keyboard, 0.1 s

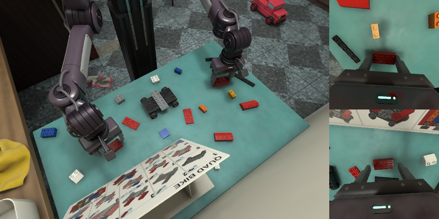R -200 602 187, 0 100 0, -75 0 -66, 80. L 220 619 469, 0 100 0, -98 0 -22, 63. Base. Camera 644, -2 88 47, 100 2 0

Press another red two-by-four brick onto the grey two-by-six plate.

L> a18 r5 s6 e6 x11
